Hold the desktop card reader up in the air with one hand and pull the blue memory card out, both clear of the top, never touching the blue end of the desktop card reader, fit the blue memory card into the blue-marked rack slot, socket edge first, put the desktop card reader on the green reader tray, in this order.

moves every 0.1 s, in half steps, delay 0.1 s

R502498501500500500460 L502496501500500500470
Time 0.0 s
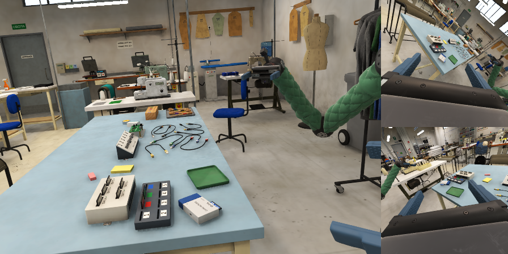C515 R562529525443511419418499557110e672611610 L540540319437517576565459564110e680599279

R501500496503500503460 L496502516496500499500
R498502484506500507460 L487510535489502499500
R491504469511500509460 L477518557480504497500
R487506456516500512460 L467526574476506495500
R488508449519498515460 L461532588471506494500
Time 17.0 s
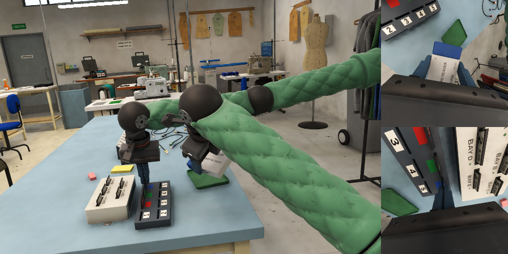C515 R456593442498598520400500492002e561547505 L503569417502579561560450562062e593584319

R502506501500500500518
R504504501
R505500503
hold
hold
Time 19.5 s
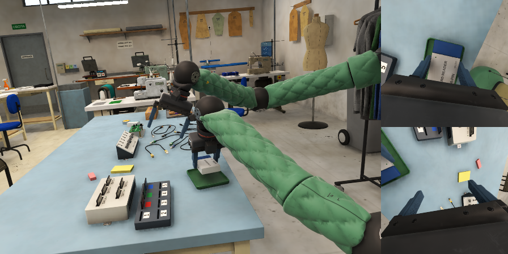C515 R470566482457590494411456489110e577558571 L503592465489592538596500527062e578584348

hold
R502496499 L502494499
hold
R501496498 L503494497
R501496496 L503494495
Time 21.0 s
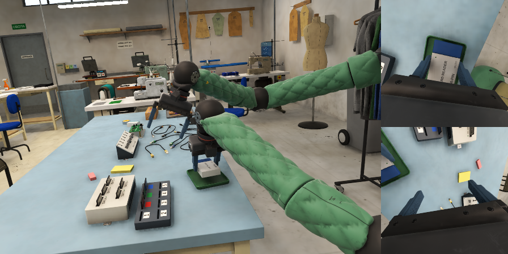C515 R470566482457590494411456489110e577558570 L503595464490592538597500526062e579585347

L502516499
L504510499
L504504499500500500512
hold
hold
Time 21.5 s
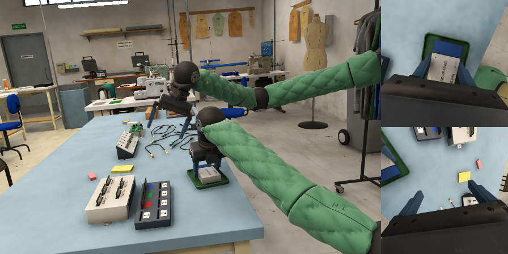C515 R470566482457590494411456489110e577558570 L503600464490592538597501525063e580587346

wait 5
L502498501
hold
hold
R502496499 L502498499
hold
hold
L503486495
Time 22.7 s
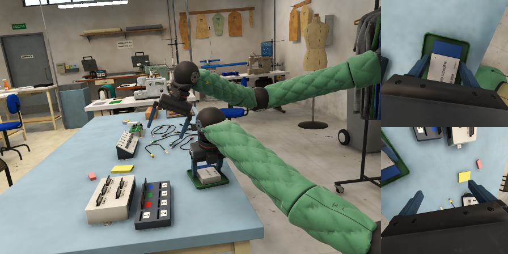C515 R470566482457590494411457489110e577558570 L503600464490592538597500525074e580587346

L505472488
L510450478
L516432470500500500536
L524416460495496505500e494472479
L530408452489494512500
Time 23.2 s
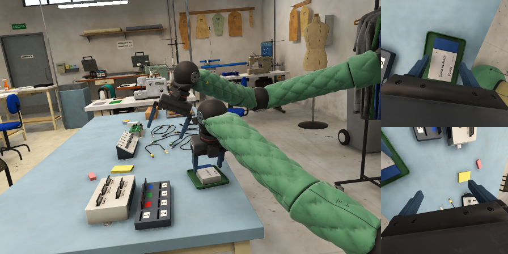C515 R470566482457590494411456489110e577557570 L505592460490592538597501525074e580584343

L540416451484492515500
L543422452484492515500
L543440461485492513500
L537454469488494510500
L526476482
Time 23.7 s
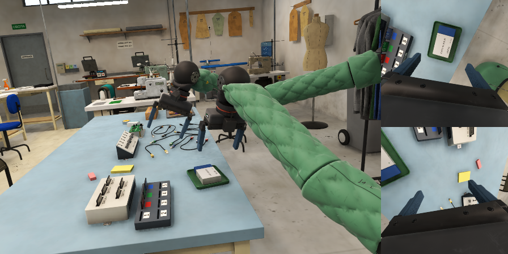C515 R470566482457590494411456489110e577557570 L514572449476594526594515531110e579574333

L512488492496500501500
hold
L501496502500500500500
hold
hold
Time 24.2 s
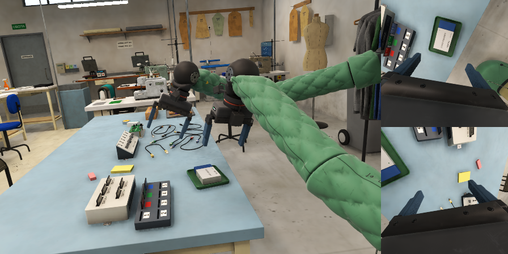C515 R470566482457590494411457489110e577557570 L517569446474594522593518531110e579572331

hold
hold
L502498499
hold
hold
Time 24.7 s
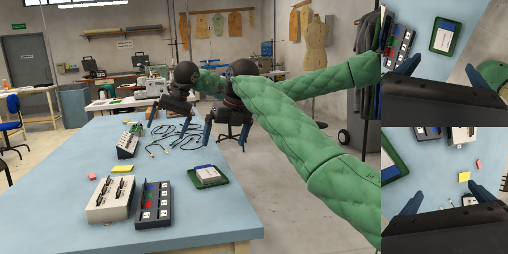C515 R470566482457590494411456489110e577557570 L517569446474594523593518531110e579572331

hold
hold
hold
hold
hold
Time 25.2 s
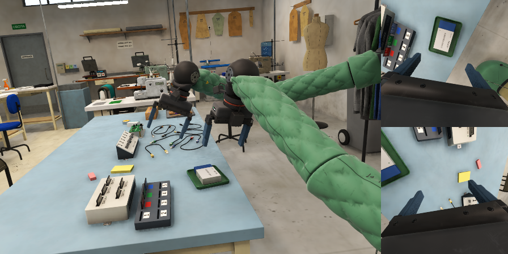C515 R470566482457590494411457489110e577557570 L517569446474594523593518531110e579572331

done
